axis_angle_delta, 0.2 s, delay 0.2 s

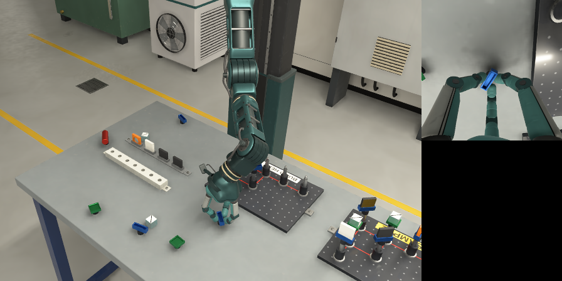R 463 275 879, 0 0 -100, -76 64 0, 15, tips 0 -20 153, 11 7 152, -12 7 152. Base. Camera 1156 784 1768, -63 -51 -59, -64 77 2

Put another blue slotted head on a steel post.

position: -0.9 -0.8 3.7; rotation: -0.04 -0.06 1.00 3.8; gripper: 0.0; thumb: 0.0 0.7 -0.3; index: -0.3 -0.3 -0.2; middle: 0.4 -0.2 -0.2
base: 0.0 0.0 0.0
